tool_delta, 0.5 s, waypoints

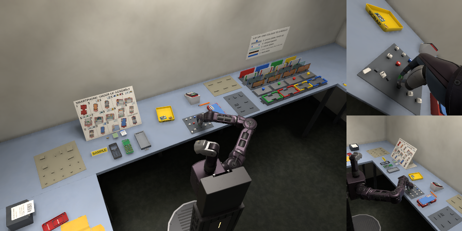R 207 1421 1298, -1 100 3, -41 -3 91, 3, tips 12 27 104, 13 49 106, 6 37 56, -8 35 49, -18 34 45. Base. Camera 2276, 1 72 70, 100 -1 0

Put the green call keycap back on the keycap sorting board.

R497499500500501468497t501507498i501495498m500500500r500500500l500500500
